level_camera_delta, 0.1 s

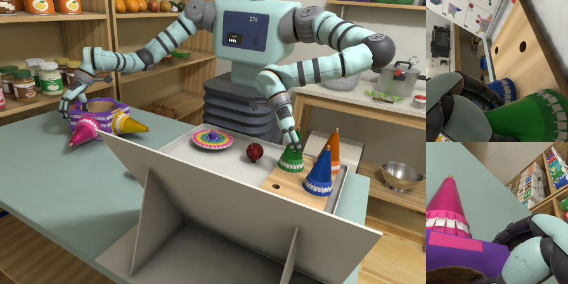R -438 392 904, 0 100 0, -64 0 -77, 38, tips 13 13 105, 18 64 105, 3 63 106. L 259 372 741, 50 87 0, 1 0 100, 37, tips 11 -13 104, 18 -63 105, 4 -62 105. Base. Camera 470, 3 45 89, 100 -6 0

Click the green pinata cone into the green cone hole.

R500500500500500500496t500504500i500500500m500499500 L501502501500500500486t501499500i500500500m499502500 B500500500
